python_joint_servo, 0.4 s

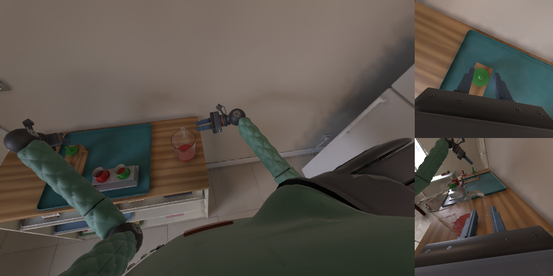R joints -1 25 -4 102 95 -66 107, 670 -220 122, 31 92 -25, 95 -33 -1, 28. L joints 20 -5 24 103 4 -89 152, 810 415 159, 56 -3 -83, -7 -100 0, 42. Torso joints 915. Base. Camera 128 -32 824, 53 -24 -82, -41 -91 0
right.servo_j([-0.009, 0.437, -0.067, 1.785, 1.661, -1.153, 1.871])
right.gripper.move(0.028)
left.servo_j([0.341, -0.082, 0.425, 1.802, 0.063, -1.550, 2.653])
left.gripper.move(0.042)
torso.move(0.915)
base.move(0.000, 0.000, 0.000)

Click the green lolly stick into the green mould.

right.servo_j([-0.026, 0.474, -0.028, 1.814, 1.699, -1.176, 1.886])
left.servo_j([0.341, -0.081, 0.425, 1.801, 0.064, -1.549, 2.652])
